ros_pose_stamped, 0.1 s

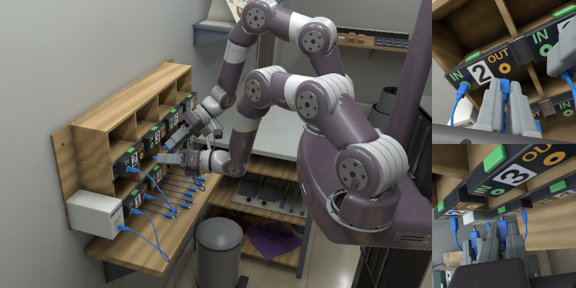R 519 -215 306, 69 37 -63, -20 -73 -65, 12. L 533 -140 300, 98 -17 -12, -21 -77 -61, 12. Base. Camera 325 837 902, 4 -87 -48, -100 -7 3
right_pose: {position: {x: 0.5190, y: -0.2145, z: 0.3062}, orientation: {x: -0.874, y: 0.223, z: -0.319, w: 0.291}}
right_gripper: {position: 0.0116}
left_pose: {position: {x: 0.5330, y: -0.1404, z: 0.2996}, orientation: {x: -0.683, y: 0.301, z: -0.646, w: 0.160}}
left_gripper: {position: 0.0118}
base: {forward: 0.0000, left: 0.0000, turn_left: 0.000}

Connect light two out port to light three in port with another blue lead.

right_pose: {position: {x: 0.5221, y: -0.2152, z: 0.3061}, orientation: {x: -0.874, y: 0.223, z: -0.319, w: 0.291}}
right_gripper: {position: 0.0005}
left_pose: {position: {x: 0.5367, y: -0.1414, z: 0.2995}, orientation: {x: -0.683, y: 0.301, z: -0.645, w: 0.160}}
left_gripper: {position: 0.0000}
base: {forward: -0.0001, left: 0.0000, turn_left: 0.000}
